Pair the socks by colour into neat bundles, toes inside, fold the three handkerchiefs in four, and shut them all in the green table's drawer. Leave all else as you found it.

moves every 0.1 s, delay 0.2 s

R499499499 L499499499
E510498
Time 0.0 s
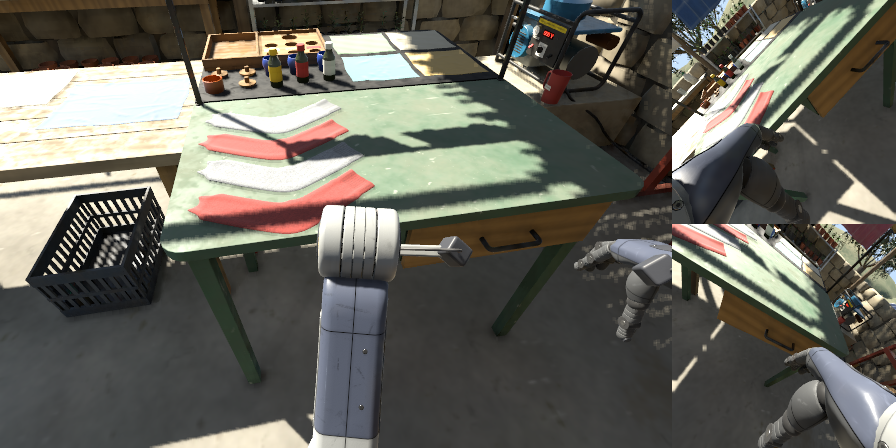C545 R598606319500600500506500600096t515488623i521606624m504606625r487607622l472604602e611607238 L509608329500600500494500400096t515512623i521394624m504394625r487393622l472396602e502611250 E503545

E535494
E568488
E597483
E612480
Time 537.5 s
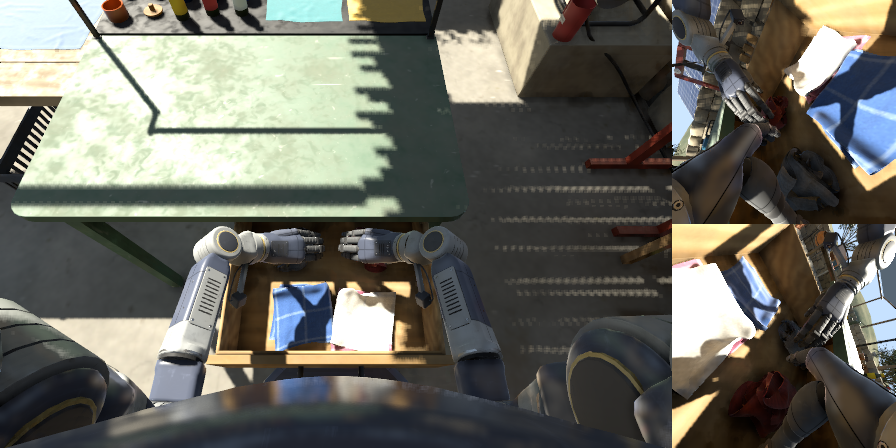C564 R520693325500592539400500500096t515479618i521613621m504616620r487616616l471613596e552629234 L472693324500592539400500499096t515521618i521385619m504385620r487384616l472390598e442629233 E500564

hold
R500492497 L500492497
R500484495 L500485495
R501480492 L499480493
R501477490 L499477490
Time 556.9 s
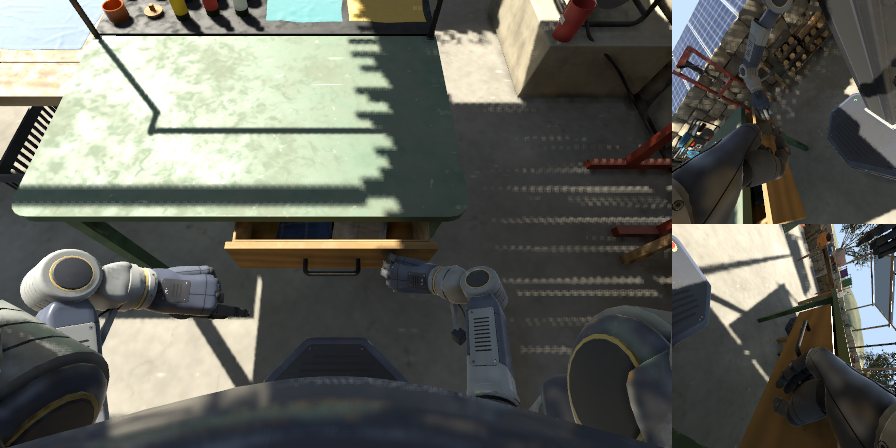C564 R537696313500586550400500500011t515534624i521560626m504560625r488560622l472561609e547626222 L442652283500599514400500500000t532422594i529390621m505460564r490463559l478463555e433619209 E500564

R500501512502500500500l496501500
R500501511502500500500l495501500
R500501510502500500500
R500501510502500500500l495501500
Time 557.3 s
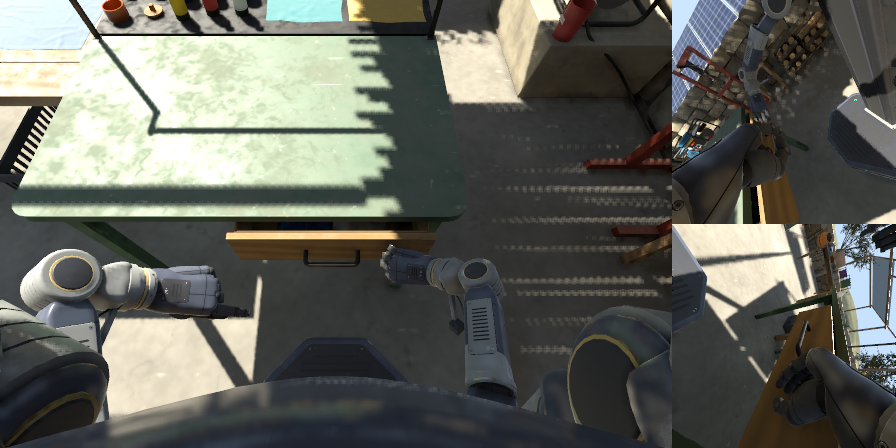C564 R537696319500585553400500499011t515534624i521560626m504560625r488560622l471561609e547627226 L442652283500599514400500500000t532422594i529390621m505460564r490463559l478463555e433619209 E500564

R500500510l495501500
R501500509501501500500
R501500508502501500500l494500500
R500500508
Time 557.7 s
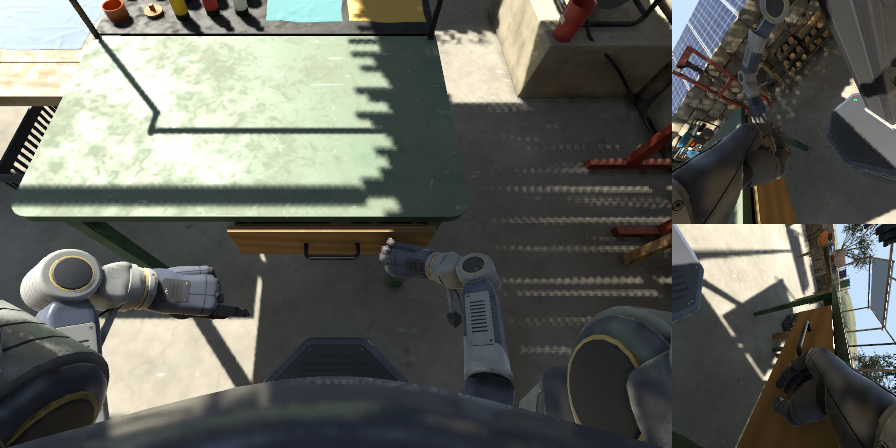C564 R537697323500583555400500499011t515534624i521560626m504560625r488560622l470562609e548628229 L442652283500599514400500500000t532422594i529390621m505460564r490463559l478463555e433619209 E500564

R500500507501500500500
R501500506
Rl496500500
hold
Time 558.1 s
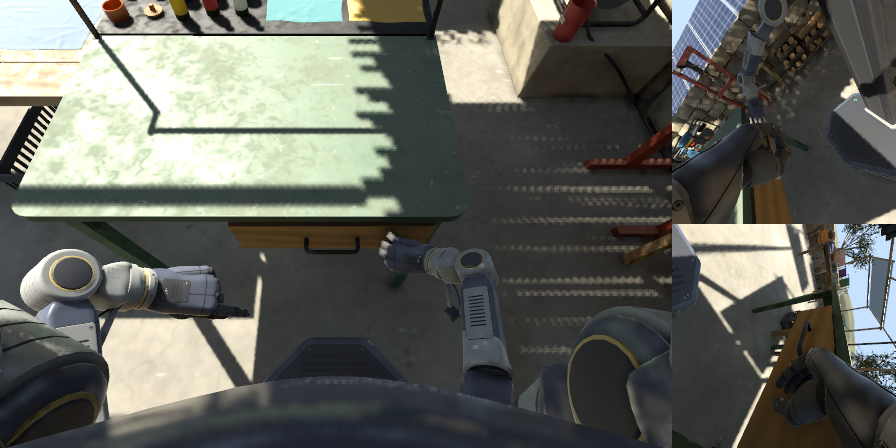C564 R537697326500582557400500500011t515534624i521560626m504560625r488560622l468561609e548629231 L442652283500599514400500500000t532422594i529390621m505460564r490463559l478463555e433619209 E500564

Rl496499500
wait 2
R500500501
R500500502
R501500504l496500501
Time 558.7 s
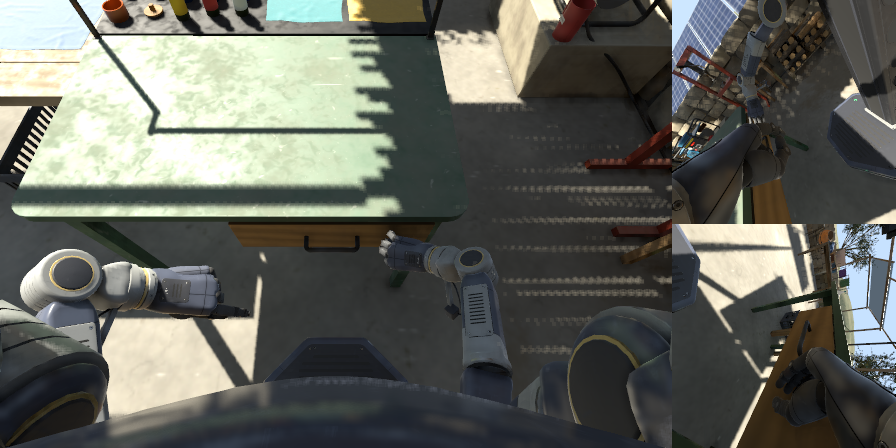C564 R537697327500582557400500500011t515534624i521560626m504560625r488560622l468560609e548629231 L442652283500599514400500500000t532422594i529390621m505460564r490463559l478463555e433619209 E500564

R501500504
R501500504
R500500504l496499500
R500500504l497500500
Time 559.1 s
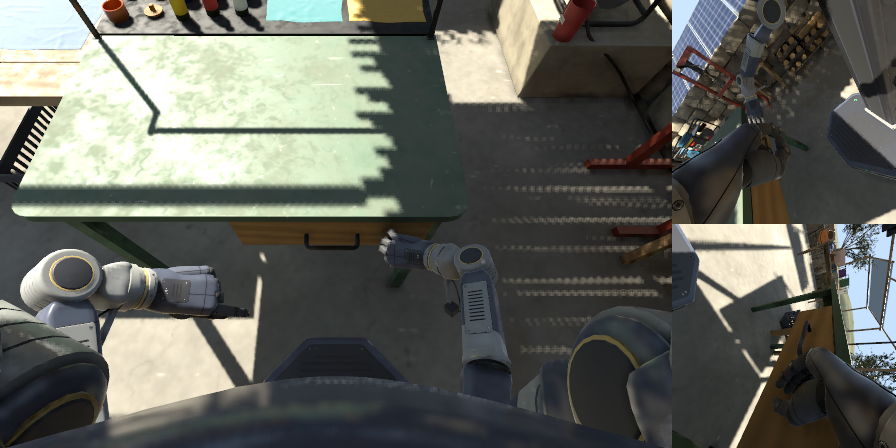C564 R537697328500582557400500500011t515534624i521560626m504560625r488560622l467560610e549629232 L442652283500599514400500500000t532422594i529390621m505460564r490463559l478463555e433619209 E500564

R501500503500500500500
hold
hold
Rl496501499
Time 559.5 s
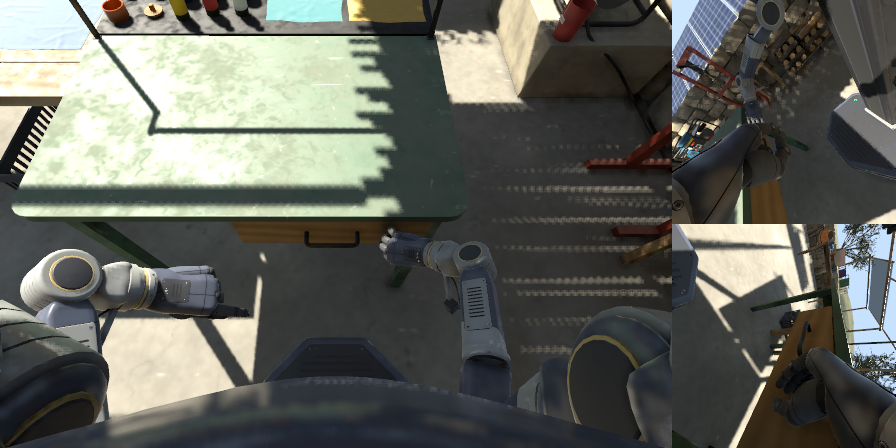C564 R537697330500582558400500499011t515534624i521560626m504560625r488560622l467559609e549629233 L442652283500599514400500500000t532422594i529390621m505460564r490463559l478463555e433619209 E500564

hold
Rl496500499
R500500501
hold
R501500502
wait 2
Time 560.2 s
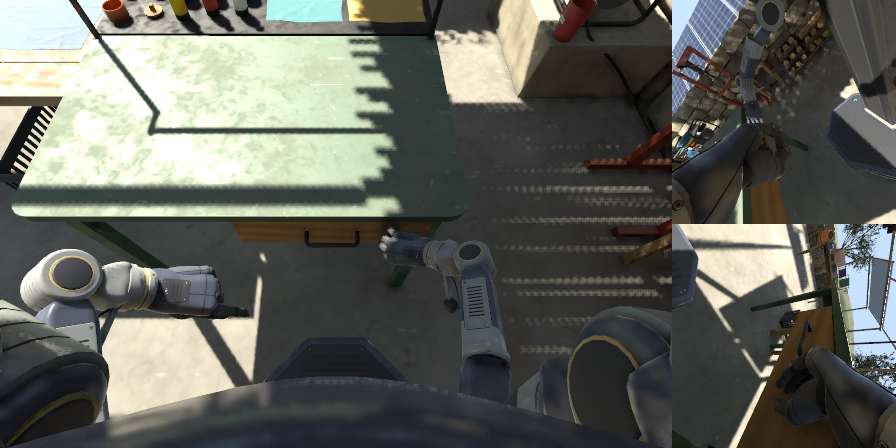C564 R537697330500582558400500499011t515534624i521560626m504560625r488560622l467559609e549629234 L442652283500599514400500500000t532422594i529390621m505460564r490463559l478463555e433619209 E500564

R501499497t500496500i500504500m500504500r500504500l498504501
R501499491499501500500t500488500i500512500m500513500r500512500l500512501
R501499486497500500500t500480500i500518500m500516500r500519500l504522501
R502497484497500500500t500475500i500525499m500519500r500524500l505527499
R502496482497500501500t500473500i500527500m500522501r500526500l504525496
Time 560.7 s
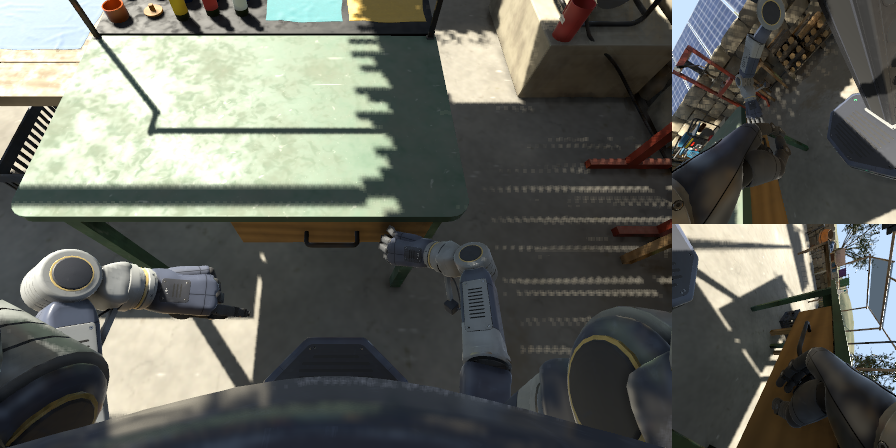C564 R537697328500582557400500500020t515530624i521564626m504564625r488565622l466563610e549629232 L442652283500599514400500500000t532422594i529390621m505460564r490463559l478463555e433618209 E500564

R502495480497500501500t500475499i500524499m500526501r500527500l500520494
R503493479496500500500t500473494i500526494m500531496r500524496l501518491
R504491478496500500500t501477492i500523489m500531488r500526489l500523485
R504490477495500500500t501476487i500526483m500529482r500523486l500522483
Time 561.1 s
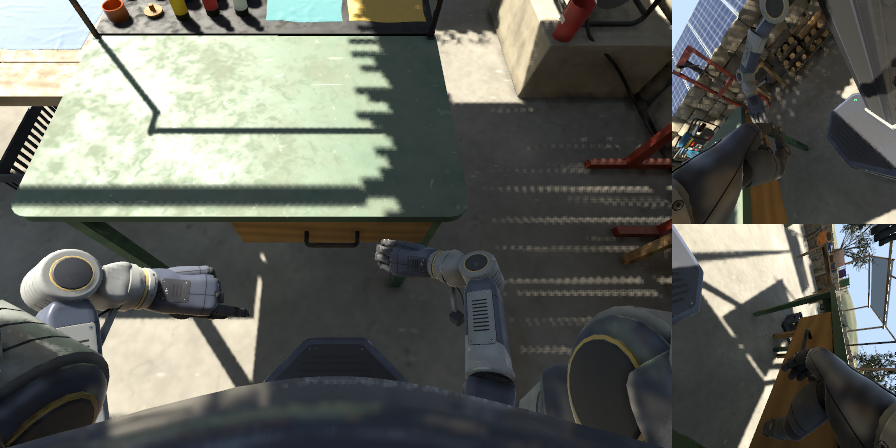C564 R538695319500585553400500500088t515495624i521599625m504596627r487601622l471598606e547627225 L442652283500599514400500500000t532422594i529390621m505460564r490463559l478463555e433619209 E500564

R504489477494500500500t499482488i500517488
R505487476494500500500t497488490i500511491r500508493e493494487
R506484476494500500500t500495494r500505495l499504495e492494487
R507480477493500500500t501498496i500502498l499504495
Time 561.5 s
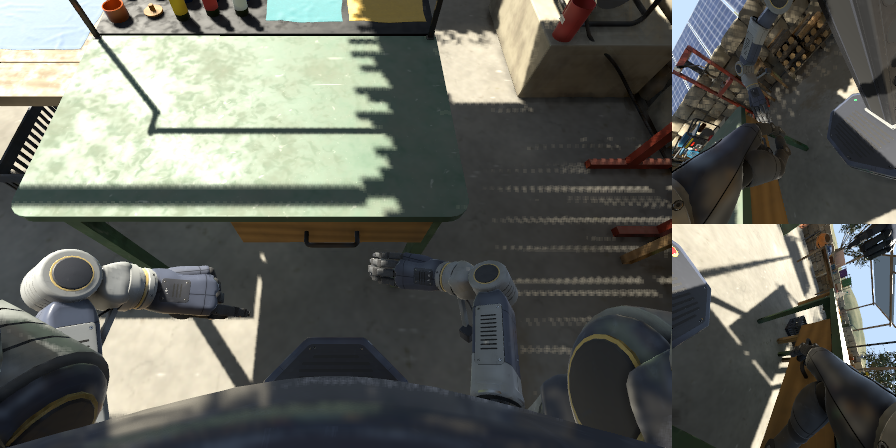C564 R540691310500588547400500500096t516470613i521626611m503627611r487626609l471620590e546625220 L442652283500599514400500500000t532422594i529390621m505460564r490463559l478463555e433619209 E500564

R508477477493500500500t501499498
R508475477492500500500
R508474479492500500500
R508473480492500500500
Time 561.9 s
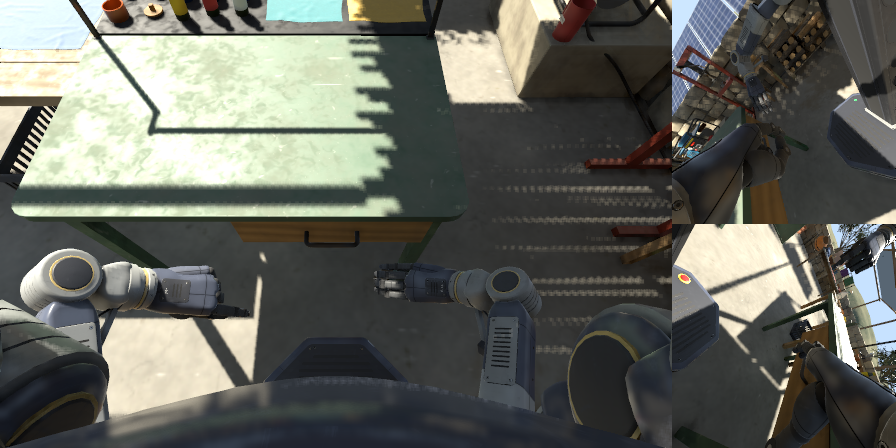C564 R543681298500593537400500500096t515464606i521630607m503630608r487630604l470623586e543622214 L442652283500599514400500500000t532422594i529390621m505460564r490463559l478463555e433619209 E500564

R509473481492500500500
R509474483493500500500
R508475485494500500500
R506478487494500500500
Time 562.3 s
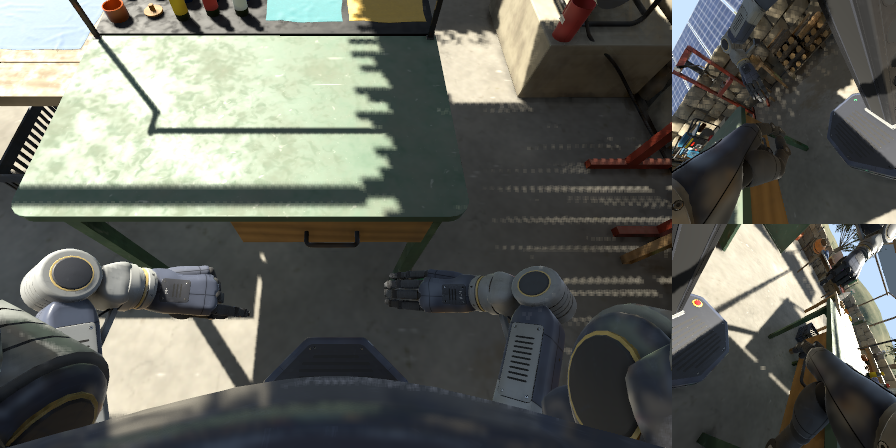C564 R547669289500597526400500500096t515464606i521630607m503630608r487630604l470623586e542621212 L442652283500599514400500500000t532422594i529390621m505460564r490463559l478463555e433619209 E500564

R505482489495500500500l499502498
R504490494497500500500
hold
hold
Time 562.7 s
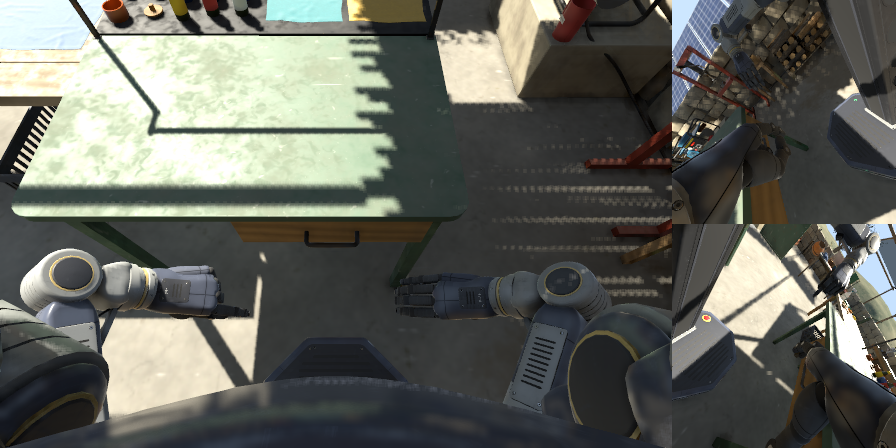C564 R550660283500598518400500500096t515464606i521630607m503630608r487630604l470624585e542622213 L442652283500599514400500500000t532422594i529390621m505460564r490463559l478463555e433619209 E500564

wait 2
R500500499
Lt500502502i499500500m500500501
Lt499515515i498501501m500502511r500502504l500500501
Lt494544531i495502503m499490541r500504524l502505511
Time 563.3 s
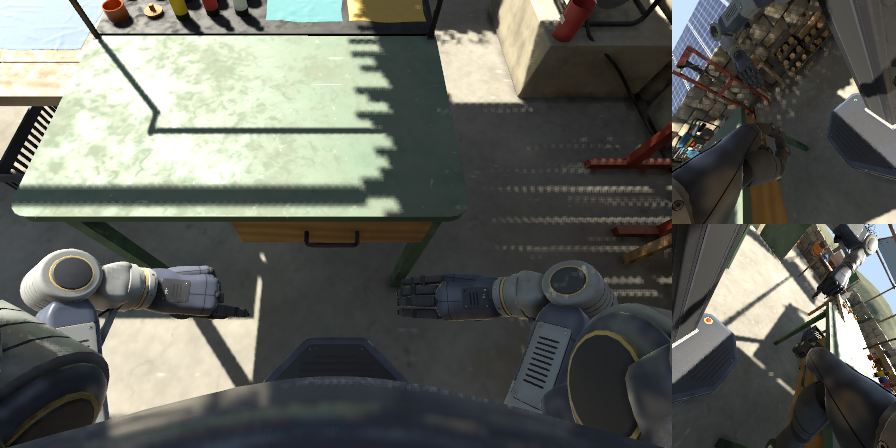C564 R550660283500598518400500500096t515464606i521630607m503630608r487630604l469625583e542622214 L442652283500599514400500500000t532422594i529390621m505460564r490463559l478463555e433619209 E500564

R500500500 Lt489571529i493506503m499459557r497474557l500494540
Lt487569515i494504502m498435547r497438558l496460553
Lt487552500i497502501m499444522r498435537l493430535
Lm500469503r500457508l496443510
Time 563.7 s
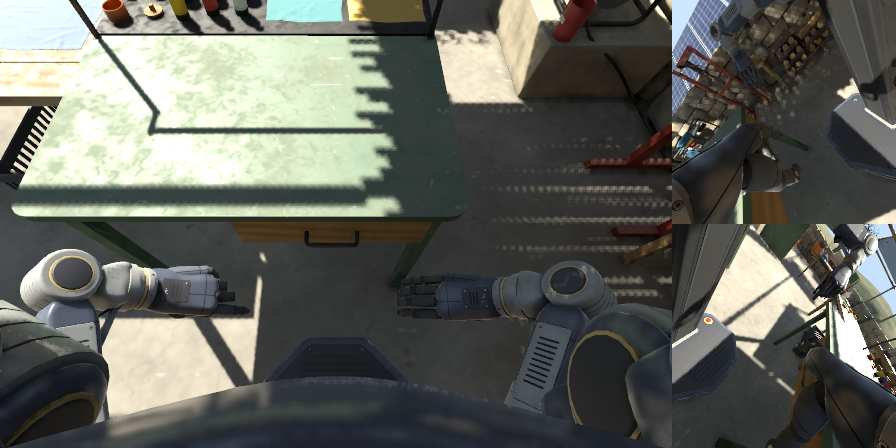C564 R550660283500598518400500500096t515464606i521630607m503630608r487630604l469625583e542622213 L442652283500599514400500500060t523485628i522395624m504426622r488443615l477458595e433619209 E500564

Lt496512497m500489499r500482498l496468493
Lr500489498l499489495
hold
hold
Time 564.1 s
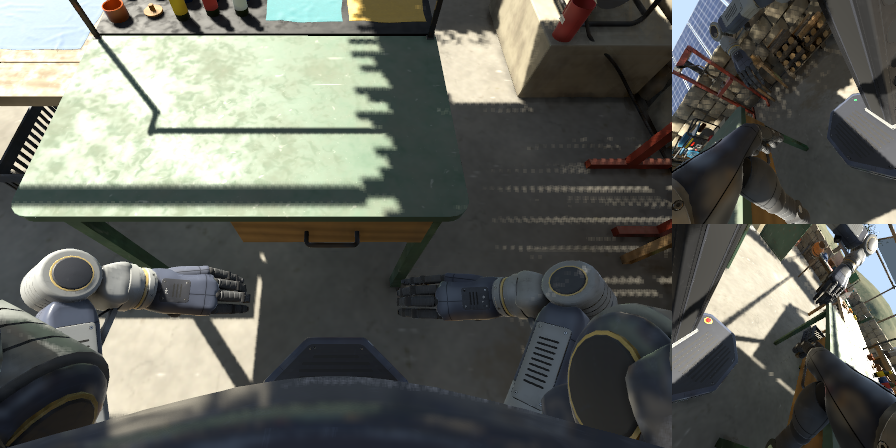C564 R550660283500598518400500500096t515464606i521630607m503630608r487630604l469625583e542622213 L442652283500599514400500500096t515512623i521394624m504394625r488397622l472398603e433619209 E500564

hold
hold
hold
hold
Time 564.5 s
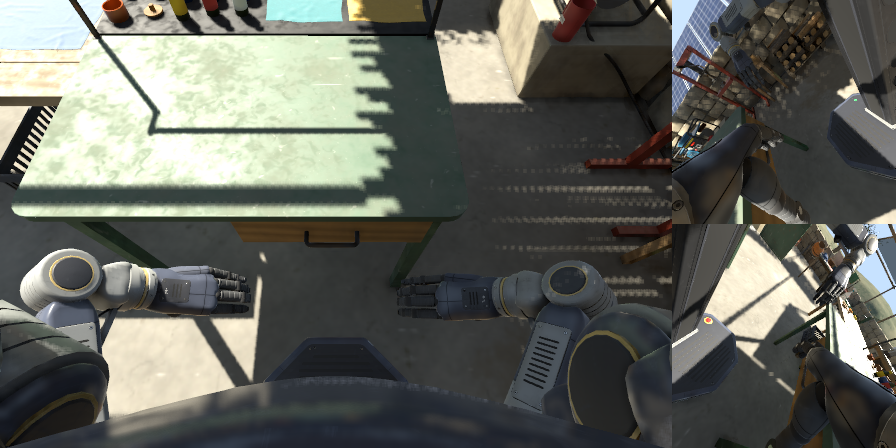C564 R550660283500598518400500500096t515464606i521630607m503630608r487630604l469625583e542622213 L442652283500599514400500500096t515512623i521394624m504394625r488393622l472396602e433619209 E500564

hold
hold
hold
hold
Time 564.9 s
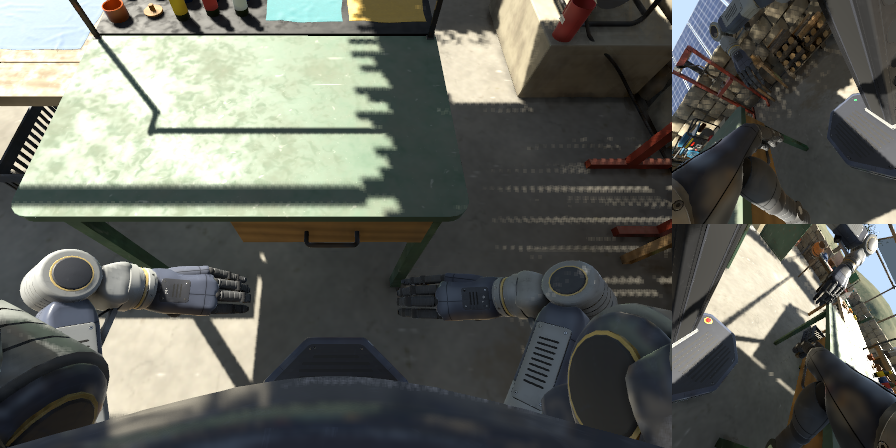C564 R550660283500598518400500500096t515464606i521630607m503630608r487630604l469625583e542622213 L442652283500599514400500500096t515512623i521394624m504394625r488393622l472396602e433619209 E500564

hold
hold
hold
hold
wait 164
done
